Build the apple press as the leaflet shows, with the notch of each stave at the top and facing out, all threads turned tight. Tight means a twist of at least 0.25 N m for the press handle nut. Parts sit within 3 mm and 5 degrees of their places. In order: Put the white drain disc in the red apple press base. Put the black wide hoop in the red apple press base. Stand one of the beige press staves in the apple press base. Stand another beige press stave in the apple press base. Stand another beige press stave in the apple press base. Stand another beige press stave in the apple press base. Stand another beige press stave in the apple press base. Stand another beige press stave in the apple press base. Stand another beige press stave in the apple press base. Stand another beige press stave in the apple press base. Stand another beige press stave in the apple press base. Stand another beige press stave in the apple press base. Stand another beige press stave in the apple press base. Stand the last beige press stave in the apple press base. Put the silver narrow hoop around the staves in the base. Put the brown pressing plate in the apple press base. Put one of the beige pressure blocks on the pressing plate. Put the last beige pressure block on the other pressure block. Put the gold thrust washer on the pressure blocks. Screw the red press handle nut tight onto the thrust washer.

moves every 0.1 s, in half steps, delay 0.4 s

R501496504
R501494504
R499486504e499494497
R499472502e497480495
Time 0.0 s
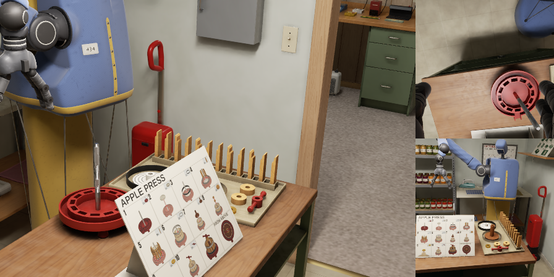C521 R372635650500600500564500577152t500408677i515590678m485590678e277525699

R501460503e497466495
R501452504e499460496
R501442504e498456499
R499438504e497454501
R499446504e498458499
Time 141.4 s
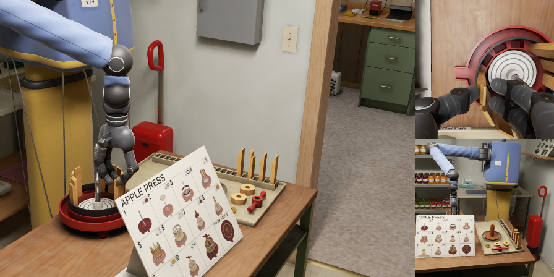C521 R440684650499600502411498545014t500481676i515518678m485517678e344549648

R598466560499558502500e594490504
R605488565500566500500e599502506
R605500565500572500500e599512508
R605502565500576500500e602520511
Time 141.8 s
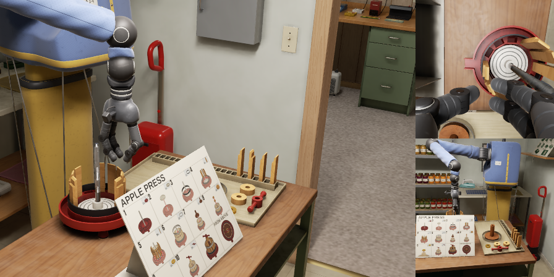C521 R444667652499600502412499547014t500481676i515518678m485517678e345540649

R602504566500580500500e601528513
R604502567501584498500e601524519
R602504566499586497500
R602506566498586499500
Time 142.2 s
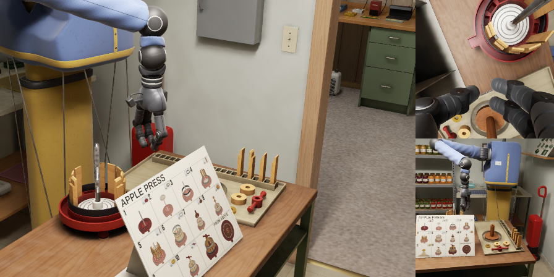C521 R467661665499600502445498583014t500481676i515518678m485517678e366539650

R605504565500588500500
R604504567500590500500e604532537
R601504564500588500500e601506545
R598504565498586499500e606494555
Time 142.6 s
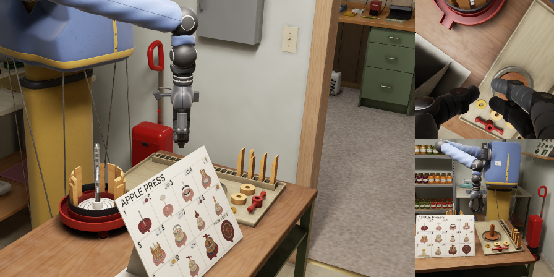C521 R486662677500600502493498600014t500481676i515518678m485517678e388543654

R600502565498584499500e609474566
R604502567498584499500e610472575
R605502563500584500500e602500572
R603504564501582498500e597528571
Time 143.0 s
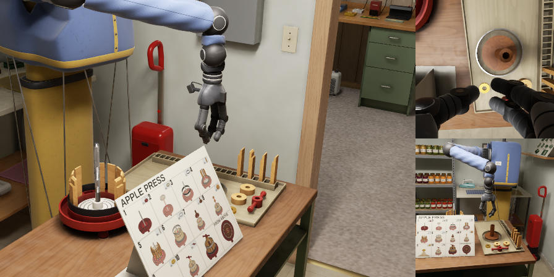C521 R510664691500600501560499580014t500481676i515518678m485517678e410547662

R602504562501578498500e594516578
R601506564500572500500e595520587
R599514563498566499500e591542588
R593530561498560499500e581560584
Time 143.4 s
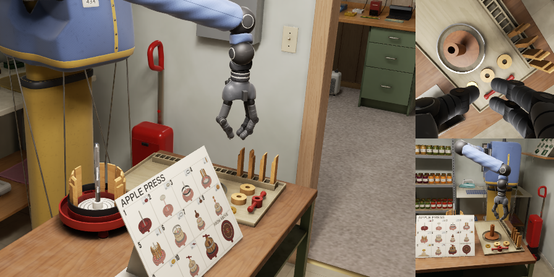C521 R532665704499600500595500531014t500481676i515518678m485517678e433543677

R574550548499542497500e567564575
R554570535499522497500e552570564
R530578518499508497500e534566543
R512572508e523554527
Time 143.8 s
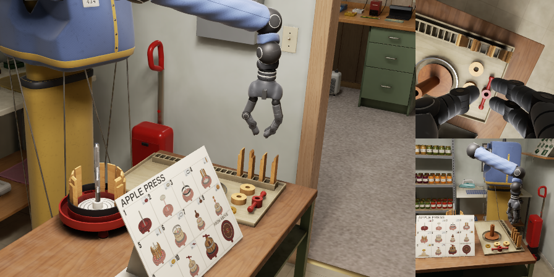C521 R551667715499600501599501484014t500481676i515518678m485517678e452548695

R501546503
R499516504
hold
hold
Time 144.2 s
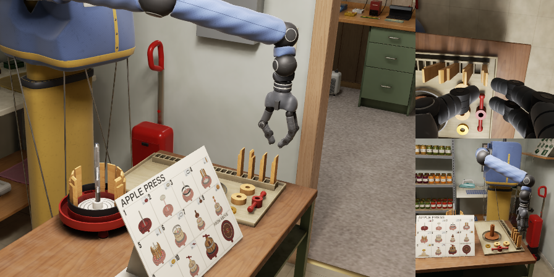C521 R566680725499600501591501459014t500481676i515518678m485518678e463561708

hold
hold
R497498501
hold
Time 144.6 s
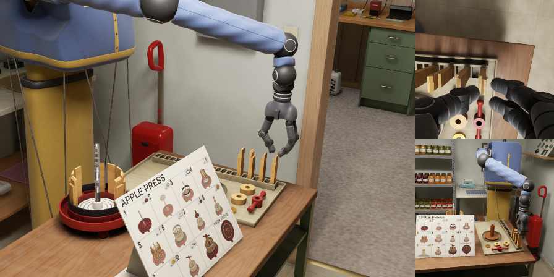C521 R566687725500600500591500459014t500481676i515518678m485518678e464564709

hold
R499496502
hold
R499498502
R500512506
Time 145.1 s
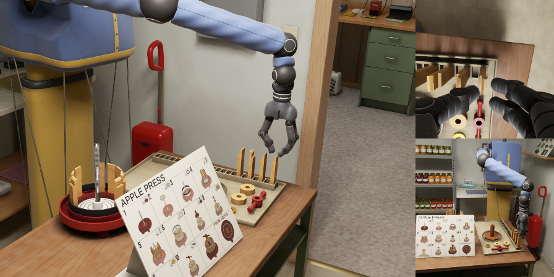C521 R566687725500600500591500459014t500481676i515518678m485518678e464564708

R499526508500502500500
R499530508
R499526504
R497518501
R497508501
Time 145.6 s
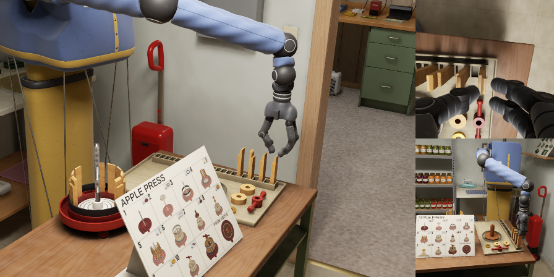C521 R566688725500600500591500459014t500481676i515518678m485518678e464565709

R499500502
R499498504
hold
hold
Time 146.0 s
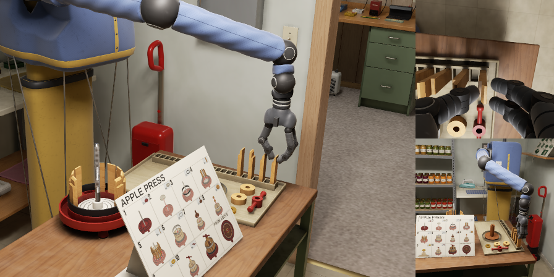C521 R566694725500600500591500458014t500481676i515518678m485518678e464569710

Rt500502500i500497500m500498500
Rt500504500i500496500m500496500
Ri500496500
Rt500504500i500495500m500496500
Rt500504500i500495500m500496500
Rt500499500i500495500m500496500
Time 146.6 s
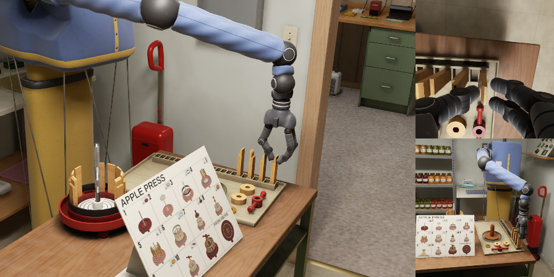C521 R566694725500600500591500458012t500482676i515517678m485517678e464570710

Rt500503499i500498499m500498499
Rt500508497i500496498m500496498
Rt500513495i500494497m500494497
Ri500493497m500493497
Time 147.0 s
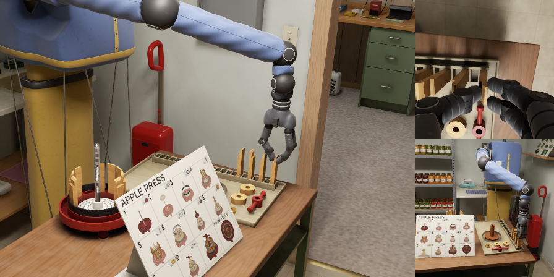C521 R566694725500600500591500458005t500485677i515512678m485513678e464570710

R499494504t500511495i500491496m500491496
R499468504
R499434502m500491497
R499408502497492501500
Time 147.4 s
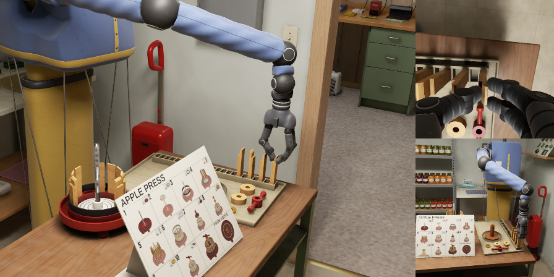C521 R566694725500600500591500458003t500486676i515512678m485513678e464570710

R496398501497484501500e500434500
R492386497497476501500e494420498
R486376491499470502500e487414494
R475374485499466502500e477414486
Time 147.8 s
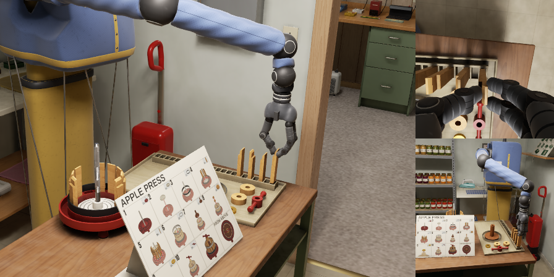C521 R566685725501600500591499459003t500487676i515512678m485512678e463566708

R466374476497464501500e469414479
R455384466497462501500e459418471
R444392458497462501500e449422464
R433404448497460501500e435426455
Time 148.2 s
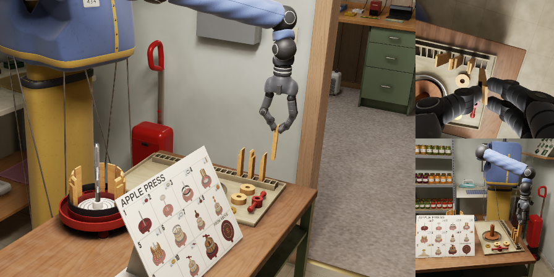C521 R564662724500600499597499476003t500487676i515511678m485512678e461549706

R423416440497458501500e426428452
R416432436497458501500e418422455
R413446433498458499500e413426456
R408460429496456499500e407444450
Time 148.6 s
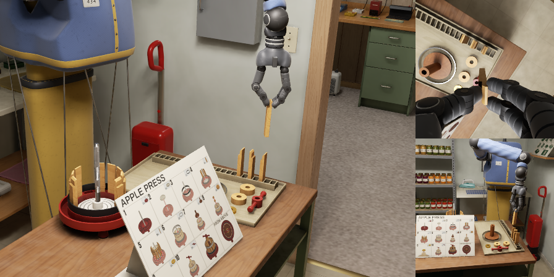C521 R554639715502600497600499503003t500487676i515511678m485512678e450530698

R403470425496456499500e403464444
R402482423498456499500e400476445
R403490423498456499500e400498441
R403494425498454499500
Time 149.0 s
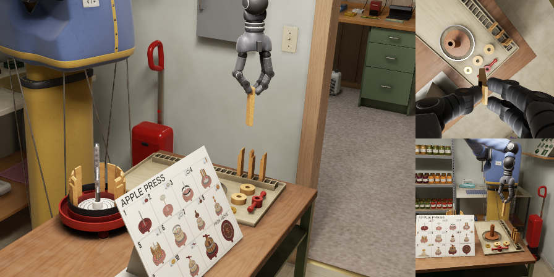C521 R537626701504600495594498534003t500487676i515511678m485512678e432513687

R400494426498454499500
R396492427496454499500
R393494428497454497500e382496460
R392494432499454497500e382498467
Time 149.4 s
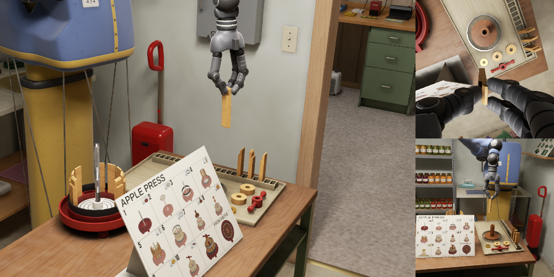C521 R519623686507600495581498559003t500487676i515511678m485512678e409506675

R391494436499454497500e381504471
R388494439499454497500e380510474
R386494443499454497500e378512480
R383496448499454497500e381514485
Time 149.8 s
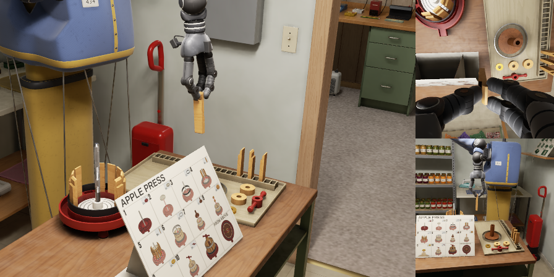C521 R495622668511599497553497585003t500487676i515511678m485512678e384506665

R381498452498456499500
R384508457500456500500
R389524460501458498500
R401546467501460498500e405564487
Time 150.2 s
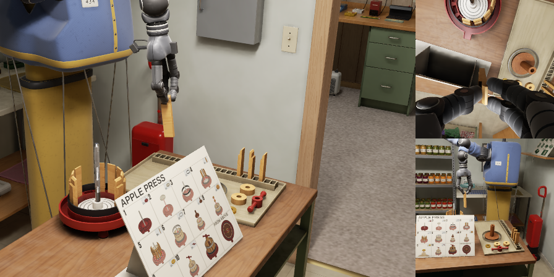C521 R472622655514599500522497597003t500487676i515511678m485512678e357506659

R413564471500464500500e422592480
R431578474500466500500e442604478
R448586480500468500500
R462592487501470498500
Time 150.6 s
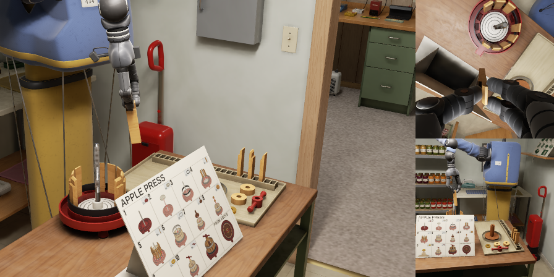C521 R448625646515599505491496600003t500487676i515511678m485512678e332512657

R472592495499472497500
R478596497499472497500e505538491
R484596497501474498500e516532491
R492588499501478498500e516542489
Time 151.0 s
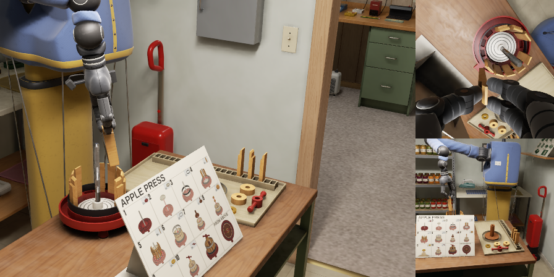C521 R434643641514599510467495594003t500487676i515511678m485512678e319530654

R496578501499484497500e510560489
R497552501498490499500e503556491
R497522503e499532496
Re503510499
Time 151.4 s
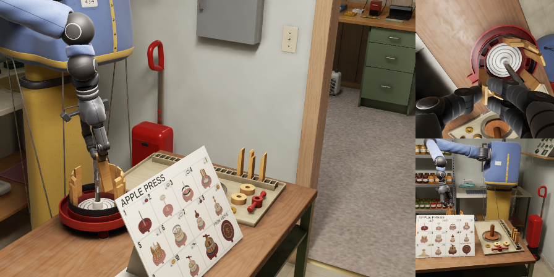C521 R430663639513598513449495586003t500487676i515511678m485512678e319537652

hold
hold
hold
R501498503501502496500
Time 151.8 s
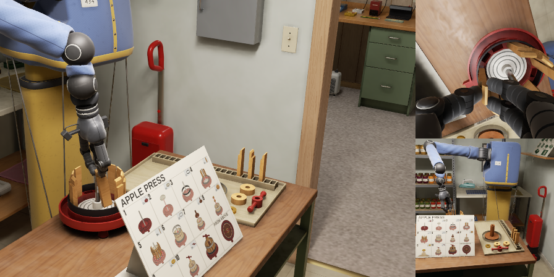C521 R430673639512598514444495583003t500487676i515511678m485512678e320546650

R503500505504504495500e487524500
R501510504503504497500
R499520504e499528497
R501524503
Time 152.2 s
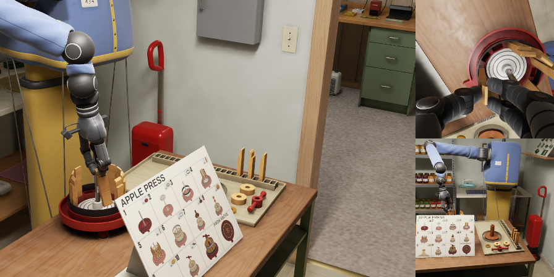C521 R430673639512598514444496583003t500487676i515511678m485512678e320546650

R501520503
R502508501
hold
Ri500492497m500490496
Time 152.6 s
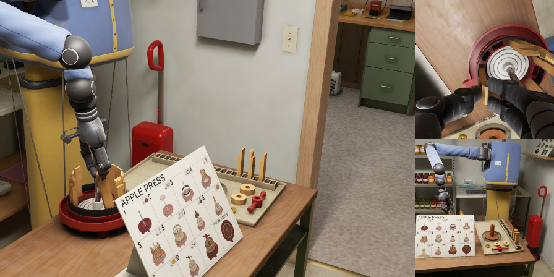C521 R430676640515598515446495584003t500487676i515511678m485512678e319550650

hold
hold
hold
R499504504
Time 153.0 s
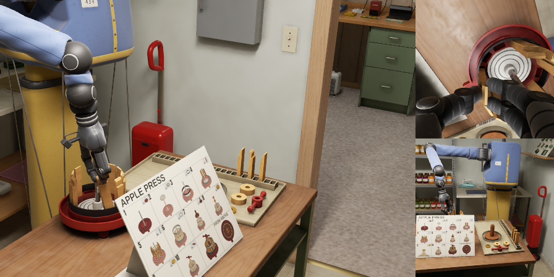C521 R430678639515598515446495584003t500487676i515511678m485512678e319552650

R498508506
R495506503499502502500
R496500501
R503498505496500505500
R511498512492500510500
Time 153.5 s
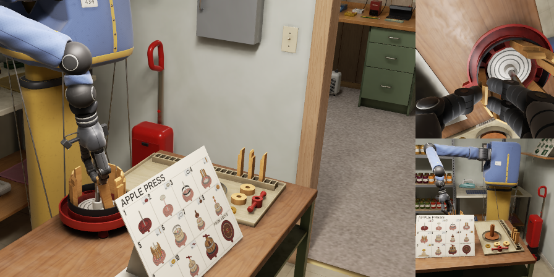C521 R430679639515598515446495584003t500487676i515512678m485512678e319552650

R518498517489500513500
R518500517487500515500
R513500513490500509500
hold
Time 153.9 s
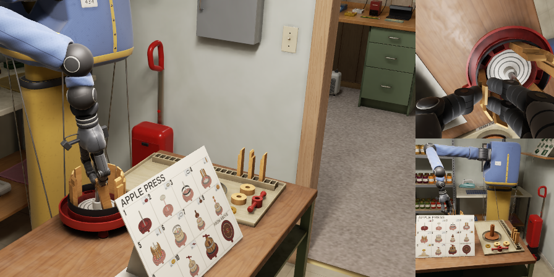C521 R430680640512598514446495584003t500487676i515512678m485512678e320552650

hold
hold
hold
hold
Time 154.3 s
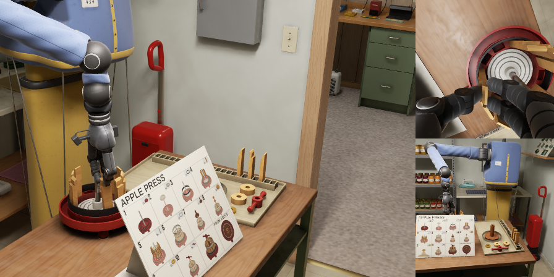C521 R433681642504600506447497585003t500487676i515512678m485512678e330550648

R503496505
hold
R501496504
hold
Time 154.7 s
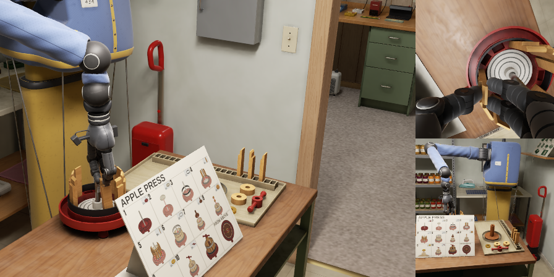C521 R433681642504600507447497585003t500487676i515512678m485512678e330550648

hold
R506504508496500505500
R511510512493500508500
R511516512494500506500
R504516506497500503500
